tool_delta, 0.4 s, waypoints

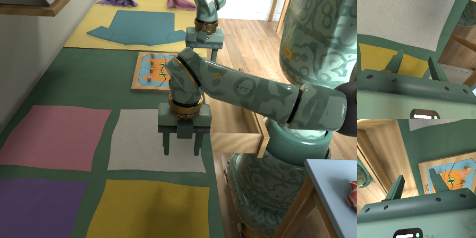R 95 431 777, -1 100 0, -100 -1 -2, 60. L 32 466 437, 0 100 -1, 100 0 2, 60. Base. Camera 1307, 3 65 76, 100 -5 0

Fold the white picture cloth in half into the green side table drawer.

R500499500 L500500500500500500500 B500500500
